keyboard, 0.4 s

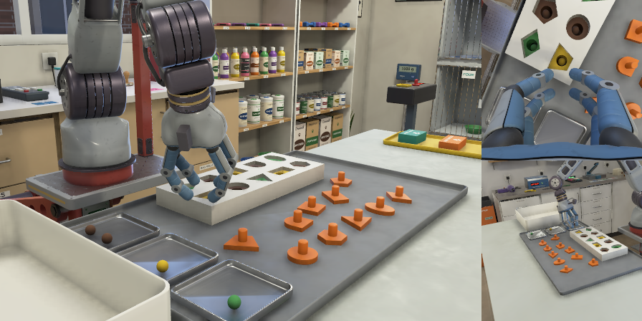R -58 245 724, 8 94 34, 97 0 -22, 23, tips 18 -20 147, 18 19 146, -18 20 147, -18 -19 146. Base. Camera 318, 0 27 96, 100 -1 0

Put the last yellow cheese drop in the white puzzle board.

> a22 f1 s86 x1
